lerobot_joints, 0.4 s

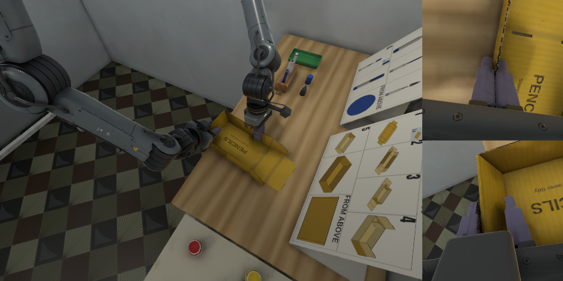R joints 0 23 -30 65 -55 2 -9, 292 -70 836, 5 82 -57, 98 -16 -14, 32. L joints 31 4 -70 53 -30 -47 -96, 453 -17 828, 23 -8 -97, -16 -99 4, 5. Torso joints 660. Base. Camera 530 -448 1445, -30 45 -84, 86 50 -4
{"right_j1.pos": 0.1, "right_j2.pos": 22.6, "right_j3.pos": -30.4, "right_j4.pos": 65.3, "right_j5.pos": -54.8, "right_j6.pos": 1.9, "right_j7.pos": -9.0, "right_grip.pos": 35, "left_j1.pos": 31.4, "left_j2.pos": 4.1, "left_j3.pos": -69.6, "left_j4.pos": 53.1, "left_j5.pos": -30.0, "left_j6.pos": -47.3, "left_j7.pos": -95.5, "left_grip.pos": 6, "t1.pos": 660.2, "forward.pos": 0.0, "left.pos": 0.0, "turn_left.pos": 0.0}

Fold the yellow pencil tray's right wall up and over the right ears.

{"right_j1.pos": 1.2, "right_j2.pos": 20.8, "right_j3.pos": -31.1, "right_j4.pos": 61.6, "right_j5.pos": -54.8, "right_j6.pos": 5.3, "right_j7.pos": -11.1, "right_grip.pos": 22, "left_j1.pos": 31.4, "left_j2.pos": 4.0, "left_j3.pos": -69.5, "left_j4.pos": 53.0, "left_j5.pos": -30.1, "left_j6.pos": -47.3, "left_j7.pos": -95.5, "left_grip.pos": 0, "t1.pos": 660.2, "forward.pos": 0.2, "left.pos": 0.1, "turn_left.pos": 0.0}
